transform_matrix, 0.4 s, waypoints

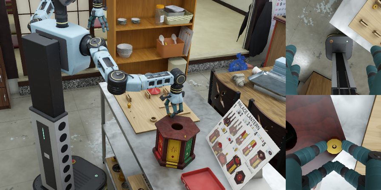R 179 -660 210, 0 0 -100, 46 89 0, 18, tips 18 -15 130, 19 19 131, -19 5 126, -19 -5 126. L 441 92 442, 0 0 -100, 0 -100 0, 112, tips 19 66 131, 19 -66 131, -19 -66 131, -19 66 131. Base. Camera -1048 -1258 1126, 72 47 -52, 57 -82 5
right matrix: -0.887 0.463 0.002 0.179 0.463 0.887 0.004 -0.660 0.000 0.005 -1.000 0.210; gripper: 0.018; thumb: 0.018 -0.015 0.130; index: 0.019 0.019 0.131; middle: -0.019 0.005 0.126; ring: -0.019 -0.005 0.126
left matrix: 1.000 0.001 -0.002 0.441 0.001 -1.000 0.002 0.092 -0.002 -0.002 -1.000 0.442; gripper: 0.112; thumb: 0.019 0.066 0.131; index: 0.019 -0.066 0.131; middle: -0.019 -0.066 0.131; ring: -0.019 0.066 0.131
base: 0.000 0.000 0.000

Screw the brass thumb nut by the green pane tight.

right matrix: -0.780 0.625 0.006 0.177 0.625 0.780 -0.003 -0.662 -0.007 0.001 -1.000 0.211; gripper: 0.003; thumb: 0.019 0.016 0.111; index: 0.019 -0.028 0.096; middle: -0.019 -0.026 0.100; ring: -0.019 0.027 0.101
left matrix: 1.000 0.001 -0.001 0.441 0.001 -1.000 0.001 0.092 -0.001 -0.001 -1.000 0.442
